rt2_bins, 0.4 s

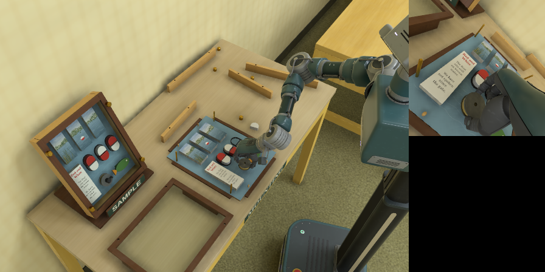R 455 -18 53, -1 1 -100, 98 -18 -1, 27, tips 15 17 124, 15 73 125, 6 45 62, -10 42 56, -22 41 51. Base. Camera 373 899 1326, 16 -61 -77, -97 -26 0

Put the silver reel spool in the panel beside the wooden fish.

0 128 127 120 128 128 128 225 128 128 128 128 128 128 128 128 128 128 128 128 128 128 128 128 128 128
